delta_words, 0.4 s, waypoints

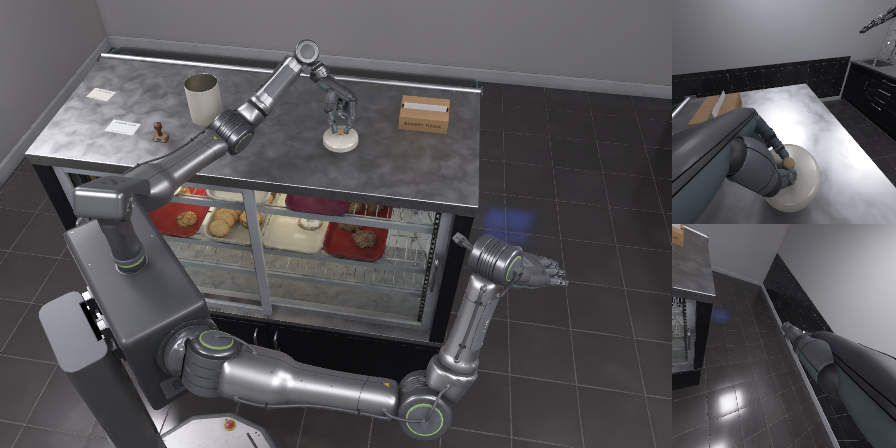R 362 1042 743, 0 100 0, 82 0 58, 34, tips 66 124 88, 32 169 118, 5 183 121, -21 173 115, -47 147 101. L 7 1147 1441, -4 87 -50, -100 0 8, 6, tips 18 -39 148, 18 -74 149, 8 -53 75, -12 -50 67, -26 -49 61. Camera 1218, 0 74 67, 100 1 0

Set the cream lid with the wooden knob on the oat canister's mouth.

R left 1 up 1 tipaway 0 open 1t500500500i500503496m500500500r500500500l500500500 L left 70 up 53 away 56 ccw 6 close 6t501489497i502511497m500500500r500499500l501501500
